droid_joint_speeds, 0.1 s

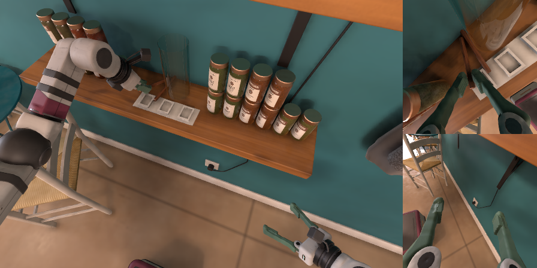R joints 16 44 60 -76 73 -82, 499 -311 833, 46 73 -50, 81 -58 -9, 100. L joints 73 27 39 -152 84 -28, 693 208 989, 48 -11 -87, -43 -89 -13, 10. Torso joints 687. Camera 315 -125 1479, 49 18 -86, 36 -93 1

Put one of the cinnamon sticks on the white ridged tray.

[0.00, 0.00, 0.00, 0.00, 0.00, 0.00, 0.00, 0.02, 0.00, -0.07, 0.03, -0.04, -0.08, 0.94, 0.000]
